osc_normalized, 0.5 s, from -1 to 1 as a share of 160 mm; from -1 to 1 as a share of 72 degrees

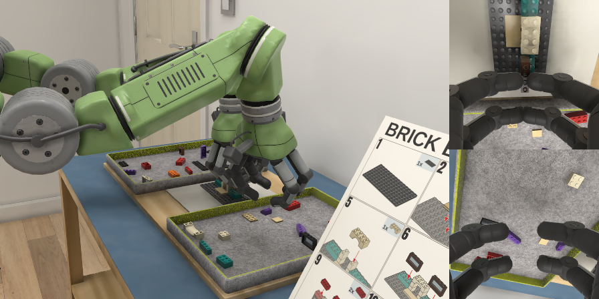R 522 -229 101, 22 10 -97, -42 91 0, 24, tips 18 -20 130, 18 20 131, -18 20 130, -18 -20 131. L 558 -52 56, 4 -5 -100, 100 -1 4, 2, tips 19 9 131, 18 -9 131, -18 -6 130, -18 5 130. Base. Camera 113 -865 425, 43 85 -31, 89 -45 1

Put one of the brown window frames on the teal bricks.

[0.000, 0.000, 0.000, 0.000, 0.000, 0.000, 0.62, 0.000, 0.000, 0.000, 0.000, 0.000, 0.000, 0.000, 0.000, 0.000, 0.000, 0.000, 0.000, 0.003, 0.014, -0.058, 0.001, -0.006, -0.001, 1.00, 0.000, 0.000, 0.000, 0.000, 0.000, 0.000, 0.000, 0.000, 0.000, 0.000, 0.000, 0.000, 0.000, 0.000, 0.000]
